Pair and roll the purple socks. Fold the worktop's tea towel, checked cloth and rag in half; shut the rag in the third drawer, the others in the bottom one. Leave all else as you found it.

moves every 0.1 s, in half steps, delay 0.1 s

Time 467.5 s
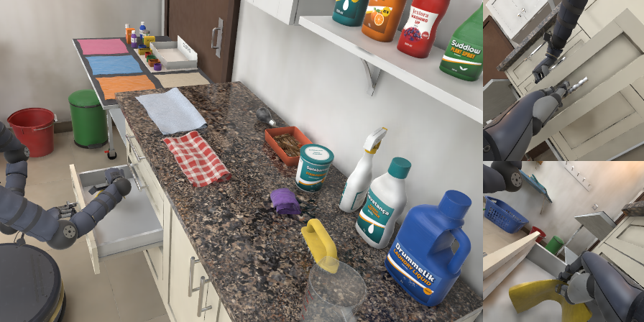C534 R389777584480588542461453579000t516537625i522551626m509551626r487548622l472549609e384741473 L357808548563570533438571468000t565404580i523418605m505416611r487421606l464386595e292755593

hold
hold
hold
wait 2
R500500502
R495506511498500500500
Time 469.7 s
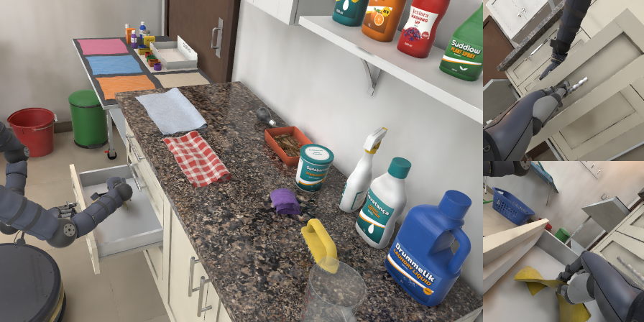C534 R392789581483593533459463583000t516537625i522551626m509551627r487548622l472549609e383741475 L357808548563570533438571468000t565404580i523418605m505416611r487421606l464386595e292754593

R510514484
R508514483
R508514485
R508514485
hold
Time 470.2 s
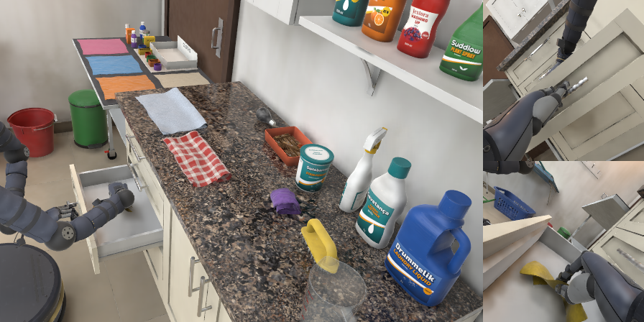C534 R395793576483593534459463583000t516537625i522551626m509551627r487548622l472549609e382742472 L357808548563570533438571468000t565404580i523418605m505416611r487421606l464386595e292754593

hold
R500500500
hold
hold
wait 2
R506498491502500500500
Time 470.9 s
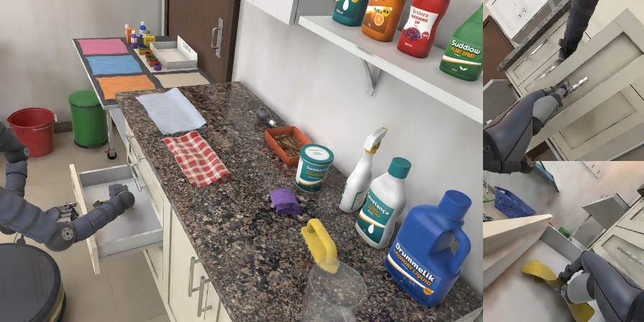C534 R395793576483593533459463583000t516537625i522551626m509551627r487548622l472549609e382742472 L357808548563570533438571468000t565404580i523418605m505416611r487421606l464386595e292754593

R512500482504500501500
R516500477
R515500479504500501500
R515500479
R515502479
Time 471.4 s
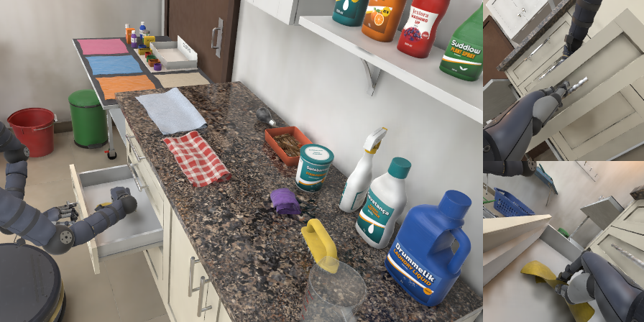C534 R399793571483592536459460582000t516537625i522551626m509551627r487548622l472549609e383743468 L357808548563570533438571468000t565404580i523418605m505416611r487421606l464386595e292754593

R515500481
R515500481
R515502479
R515502479
R515502481
